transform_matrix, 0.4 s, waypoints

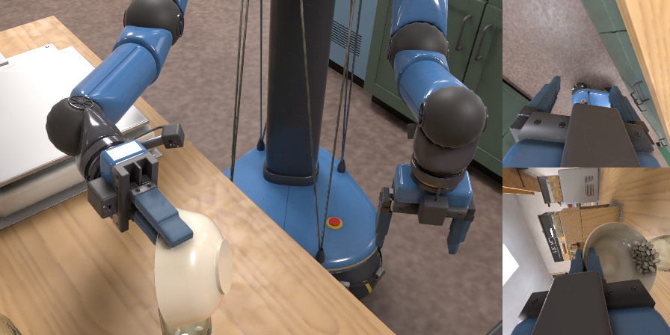R 866 -89 1062, 68 73 -10, 1 -15 -99, 12. L 683 215 902, 0 0 -100, 0 -100 0, 94. Camera 1276 45 1557, -73 -9 -67, -13 99 1
right matrix: 0.737 0.009 0.676 0.866 -0.668 -0.147 0.730 -0.089 0.106 -0.989 -0.102 1.062; gripper: 0.012
left matrix: 1.000 0.000 -0.001 0.683 0.000 -1.000 0.000 0.215 -0.001 0.000 -1.000 0.902; gripper: 0.094

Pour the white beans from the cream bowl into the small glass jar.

right matrix: 0.737 0.011 0.676 0.865 -0.671 -0.110 0.733 -0.093 0.082 -0.994 -0.073 1.063; gripper: 0.000
left matrix: 1.000 0.000 0.000 0.683 0.000 -1.000 0.000 0.216 0.000 0.000 -1.000 0.902
